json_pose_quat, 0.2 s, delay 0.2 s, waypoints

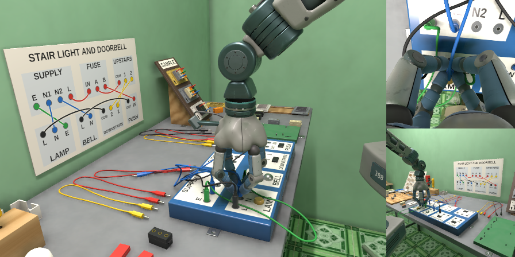R 468 -67 74, 0 1 -100, -96 -26 0, 12, tips 0 -16 156, 15 0 155, 0 15 155, -15 0 155. Base. Camera 651 449 396, -16 -93 -33, -98 18 -5
{"arm": {"position": [0.468, -0.067, 0.074], "rotation": [0.002, -0.795, 0.607, 0.003], "gripper": 0.012, "thumb": [0.000, -0.016, 0.156], "index": [0.015, 0.000, 0.155], "middle": [0.000, 0.015, 0.155], "ring": [-0.015, 0.000, 0.155]}, "base": [0.000, 0.000, 0.000]}

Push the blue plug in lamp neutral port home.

{"arm": {"position": [0.468, -0.067, 0.075], "rotation": [0.003, -0.795, 0.607, -0.001], "gripper": 0.000, "thumb": [0.000, -0.001, 0.146], "index": [-0.006, 0.000, 0.139], "middle": [0.000, -0.006, 0.139], "ring": [0.005, 0.000, 0.139]}, "base": [0.000, 0.000, 0.001]}
